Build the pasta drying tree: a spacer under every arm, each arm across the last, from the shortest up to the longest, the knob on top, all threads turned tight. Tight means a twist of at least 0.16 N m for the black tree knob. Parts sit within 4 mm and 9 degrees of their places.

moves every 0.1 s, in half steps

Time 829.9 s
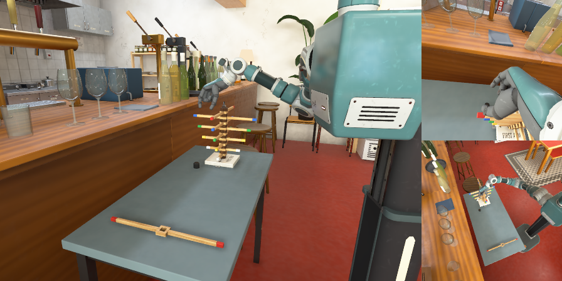C516 R494543535474591468421499561030t515516625i515578626m506544574r490540566l478539559e595532504

R456540379498474501500
R460546378498474501500
R463550380499474502500
R463554382501474502500e487510497
R466556383500476500500
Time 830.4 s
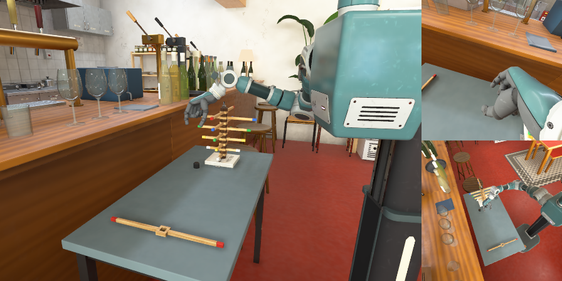C516 R483556503483591463408499540030t515516625i515578626m506544574r490540566l478539559e593535503

R466558385500476500500
R468560384498476501500
R468564384499476502500
R471566386501476502500
R471568388501476502500
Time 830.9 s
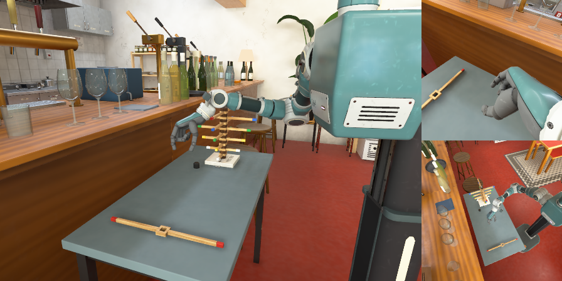C516 R473572473492591460402499519030t515516625i515578626m506544574r490540566l478539559e583542501

R471568388500476500500
R473570387498476501500
R474570389499476502500
R476574390501478502500
R477574394500480500500
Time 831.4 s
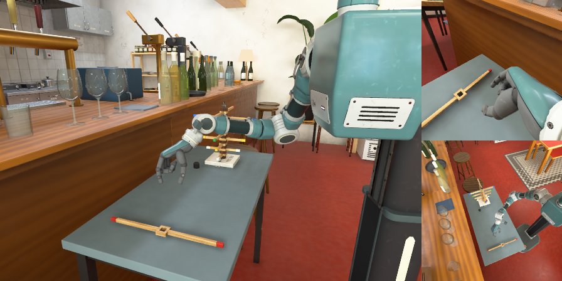C516 R466592443501591459400499496030t515516625i515578626m506544574r490540566l478539559e569557488

R482572405500482500500
R486564421501486502500
R493550446501492502500
R500534469500496500500
R503516487
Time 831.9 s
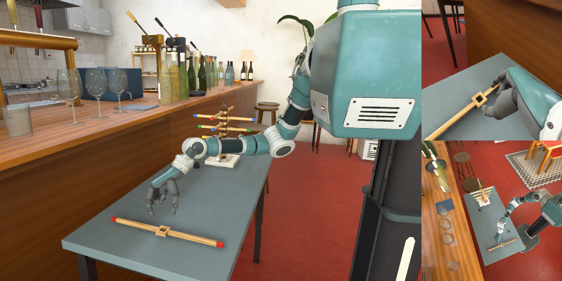C516 R463607425506591459401499485030t515516625i515578626m506544574r490540566l478539559e562565477

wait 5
R502498499
hold
hold
hold
R502508491
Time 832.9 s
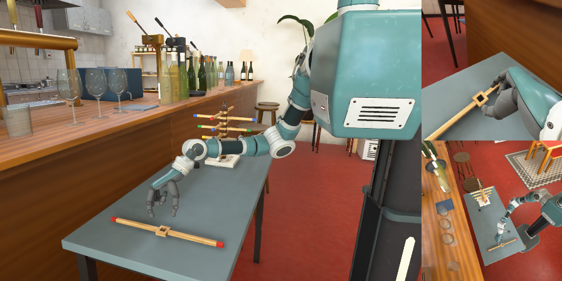C516 R463608425506591459401499485030t515516625i515578626m506544574r490540566l478539559e562565477

R503518482
R506532476
R508538475t500503500i500497500
R505536482t500505500i500495500
R502528491t500505500i500495500
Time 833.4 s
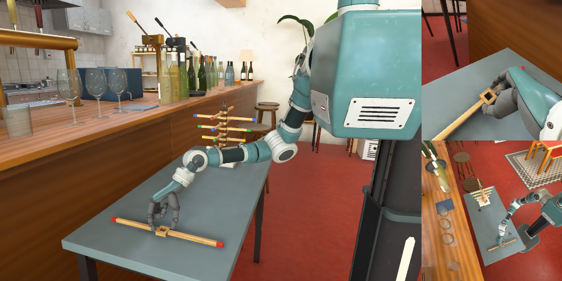C516 R464616420506591459401499484025t515519625i515575626m506544574r490540566l478539559e563567473

R501516498501500502500t500505500i500494500
Rt500500499i500494500
Rt500505499i501494499m500500499
Rt500511498i501489497m500500497r500500497l501500498
Rt500517497i502485496
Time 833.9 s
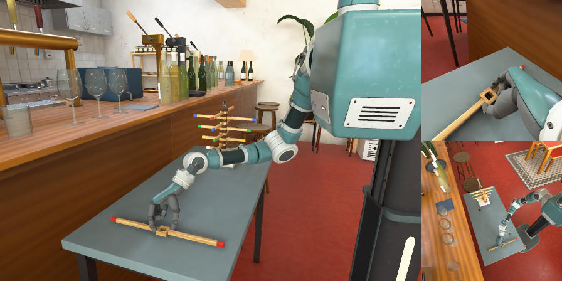C516 R464617420505591459401499484022t516520624i515571625m506544572r490540564l479539558e563568472

Rm500500497r500500497l501500497
R501500498t500517497m500500497r500500497
R499488498m500500497r500500497l500500498
R500470500500502500500i501486497m500500497r500500497l500500498
R505440509500508500500t501515497i501488497m500500497r500500497l500501498
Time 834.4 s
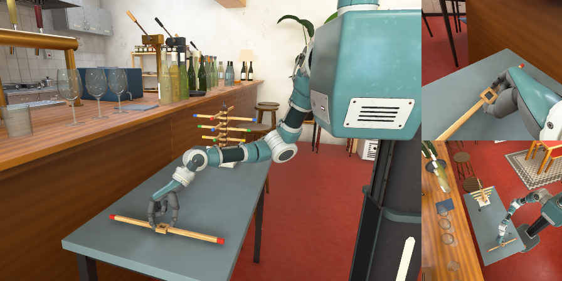C516 R463613420505591459401499486021t515521624i515571625m506544568r490540560l479539554e563567473

R512420522500518500500t501510499i500492499m500500497l500501498
R518418543501536502500t501509499i501493499m500500497r500501498l500501498e545502506
R525426560500552500500t501510498i501491498m500500497l500501498
R530432571500562500500t501512498i501488498m500501498
R529436577500568500500t501513497i501487497r499501499l500501499
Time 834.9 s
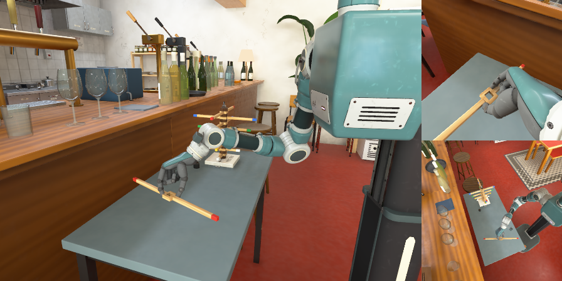C516 R468593436487591461404498528022t515521624i515572625m506544563r491541557l478541552e575568473

R530442579500570500500t502515497i502485497m500501499
R530444579500568500500t502516496i503484496r500501499
R531446581501568498500r500501499
R533444582501568498500t501517496i502483496
R534442584500570500500r500501499
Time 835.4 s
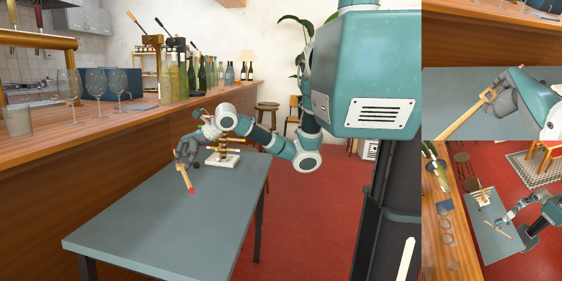C516 R476578458467591476439498579021t515521624i515571625m506545563r490542556l478542551e582573463

R534442586500570500500e473512476
R535440590501568498500e458506489
R538438593501568498500e447502496
R539436597500570500500e437498505
R540436599500568500500e432490517
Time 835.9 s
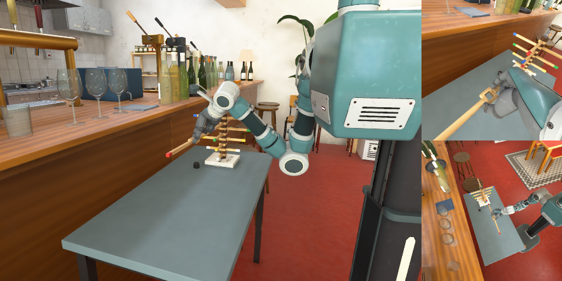C516 R486562484459591500498499600021t515522624i515571625m506545563r490543556l478542551e571574460

R538436600502564499500e414498480
R537442598501560498500e390502431
R537446596499560498500e376492426
R540446601499562498500e382472464
R543448611501562498500e396456506
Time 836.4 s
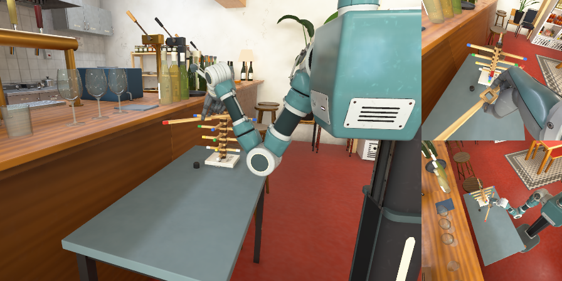C516 R497547511465591521551500586021t515522624i515571625m506545563r490543556l478542551e544571450

R544450614501562498500e412446535
R544450614499564498500e421438551
R544448616500568500500e413424545
R547452618502568499500e405410532
R546458616501566498500e407396532
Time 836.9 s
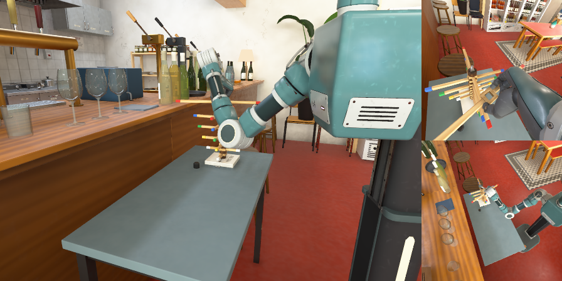C516 R509535542484592536591499542021t515522624i515571625m506545563r490543556l478542551e521554460

R545472610501556498500e423394538
R541486603502544499500e453406546
R530496579502526499500e484438548
R518502551502512499500
R509504525t501516497i502484496
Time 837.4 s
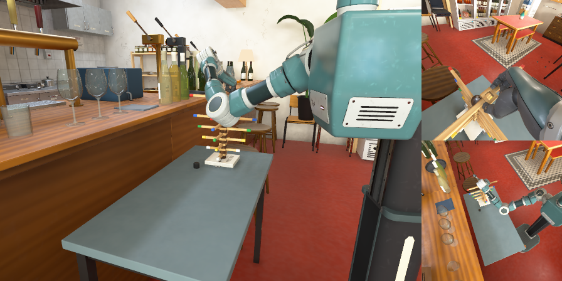C516 R518534563496592539599498515021t515522624i515571625m506545563r490543556l478542551e511535470

Rt501511498i502489498
Rt501508499i501492499
Rm500500501r500500501
hold
R500500506498500501500l500500501
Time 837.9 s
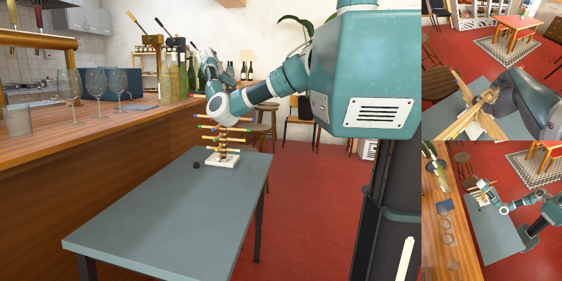C516 R518534564496592540599498515022t515521624i515572626m506545563r490543556l478542551e511535471

R497502518499502502500
R492508525499504502500
R492516525499502502500
R495524518499502502500
R500532506
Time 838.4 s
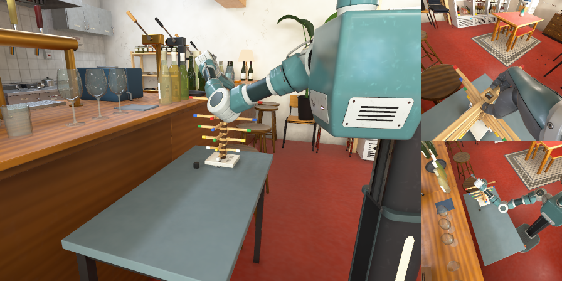C516 R516538570496592538599499513022t515521624i515572626m506545563r490543557l478542552e512531475

R501532498500500500500
R501528496t501508499m500499501
R501522498t500503499i500496499m500500501
R503518497t500499500i500501500m500501500
R501512498i500501500m500501499
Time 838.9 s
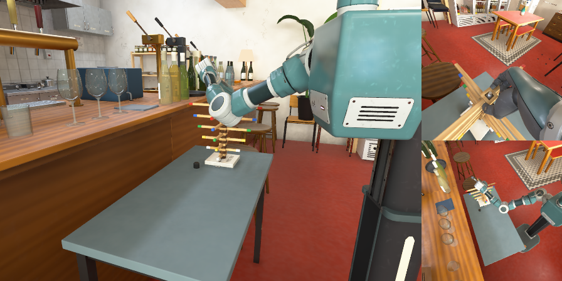C516 R516545570496592538599499513024t515520624i515573626m506545564r490543557l478542552e513535474

R501504498t500498500i500502500
Rt500498500i500502500
R503498497t500496500i500503500
Ri500505500m500499505r500500503l500499501
Ri500503500m500498507r500499504l501497503
